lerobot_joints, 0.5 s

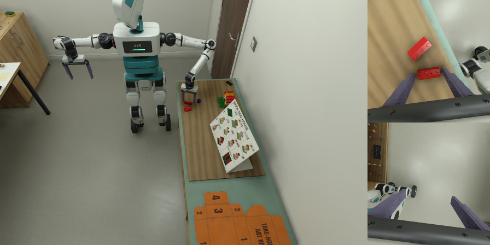R joints 68 88 -38 122 -74 115 -142, 304 -402 333, 0 0 -100, 0 -100 0, 128. L joints 36 83 -67 123 -112 68 22, 304 372 35, 0 -1 -100, -35 -94 1, 81. Torso joints 389. Base. Camera 1556 174 1336, -62 8 -78, 9 100 3
{"right_j1.pos": 68.0, "right_j2.pos": 87.8, "right_j3.pos": -38.4, "right_j4.pos": 122.1, "right_j5.pos": -73.9, "right_j6.pos": 115.2, "right_j7.pos": -142.5, "right_grip.pos": 100, "left_j1.pos": 36.5, "left_j2.pos": 83.0, "left_j3.pos": -67.2, "left_j4.pos": 122.5, "left_j5.pos": -112.1, "left_j6.pos": 68.0, "left_j7.pos": 22.3, "left_grip.pos": 64, "t1.pos": 388.7, "forward.pos": 0.0, "left.pos": 0.0, "turn_left.pos": 0.0}

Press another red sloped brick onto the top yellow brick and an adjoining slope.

{"right_j1.pos": 68.0, "right_j2.pos": 87.8, "right_j3.pos": -38.4, "right_j4.pos": 122.1, "right_j5.pos": -73.9, "right_j6.pos": 115.2, "right_j7.pos": -142.5, "right_grip.pos": 100, "left_j1.pos": 35.9, "left_j2.pos": 82.2, "left_j3.pos": -67.5, "left_j4.pos": 121.7, "left_j5.pos": -112.8, "left_j6.pos": 67.5, "left_j7.pos": 22.2, "left_grip.pos": 18, "t1.pos": 388.8, "forward.pos": 0.0, "left.pos": 0.0, "turn_left.pos": 0.0}
